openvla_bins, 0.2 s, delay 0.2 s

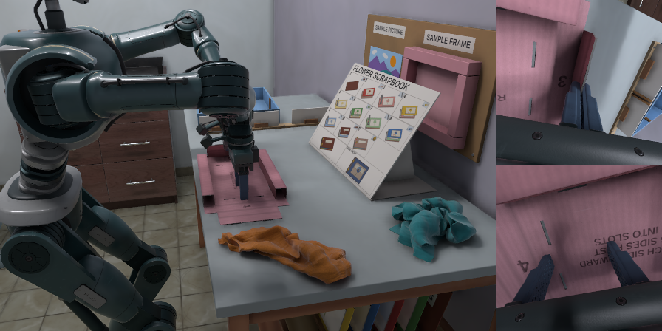R -17 60 1065, 2 91 41, -18 -40 90, 70. L -61 -61 1251, -8 47 88, -15 -88 46, 1. Base. Camera 503, -2 -91 -41

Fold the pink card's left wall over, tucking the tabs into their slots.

128 128 128 128 128 128 161 127 133 137 145 126 130 0 128 128 128
